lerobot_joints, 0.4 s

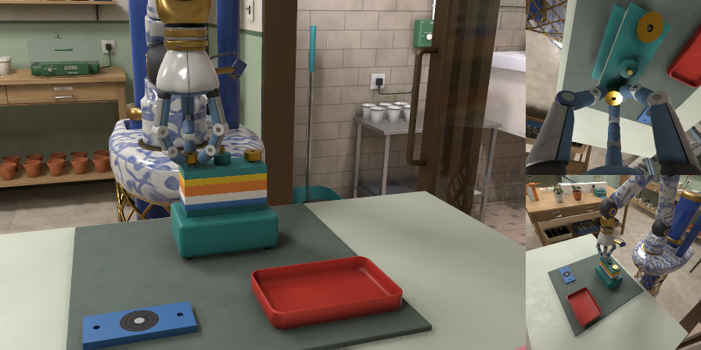R joints 6 12 1 113 0 55 2, 454 -33 158, 0 1 -100, 99 -13 0, 21, tips 0 -18 146, 16 9 146, -15 10 146. Torso joints 544. Base. Camera 1204 -159 365, -91 29 -30, 30 95 1
{"j1.pos": 6.0, "j2.pos": 12.5, "j3.pos": 0.9, "j4.pos": 112.5, "j5.pos": 0.4, "j6.pos": 54.9, "j7.pos": 2.0, "grip.pos": 15, "thumb_x.pos": 0.0, "thumb_y.pos": -18.0, "thumb_z.pos": 145.8, "index_x.pos": 16.3, "index_y.pos": 9.3, "index_z.pos": 146.0, "middle_x.pos": -15.2, "middle_y.pos": 10.5, "middle_z.pos": 146.0, "t1.pos": 544.3, "forward.pos": 0.0, "left.pos": 0.0, "turn_left.pos": 0.0}

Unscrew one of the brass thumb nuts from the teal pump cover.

{"j1.pos": 3.9, "j2.pos": 12.5, "j3.pos": -1.6, "j4.pos": 112.6, "j5.pos": 1.0, "j6.pos": 54.8, "j7.pos": 18.7, "grip.pos": 18, "thumb_x.pos": 0.0, "thumb_y.pos": -20.3, "thumb_z.pos": 145.9, "index_x.pos": 19.1, "index_y.pos": 10.6, "index_z.pos": 146.4, "middle_x.pos": -16.9, "middle_y.pos": 11.8, "middle_z.pos": 146.4, "t1.pos": 544.3, "forward.pos": 0.1, "left.pos": 0.2, "turn_left.pos": 0.0}
